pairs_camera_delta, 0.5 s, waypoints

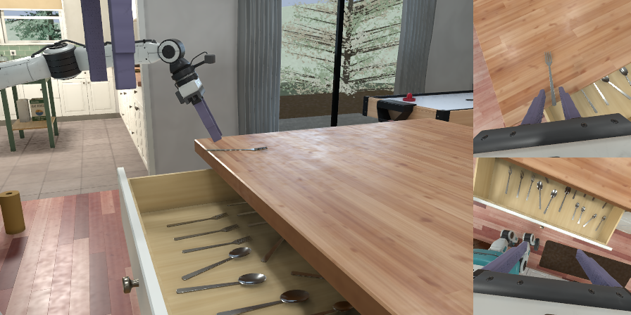R -176 -114 555, 1 96 28, 53 23 -82, 128. L -57 -64 1126, 45 86 25, 1 28 -96, 36. Camera 478, -1 -96 -28

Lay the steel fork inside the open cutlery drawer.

L: position x=+19 y=+28 z=+8 rotation rx=+0.2 ry=+0.3 rz=-0.8
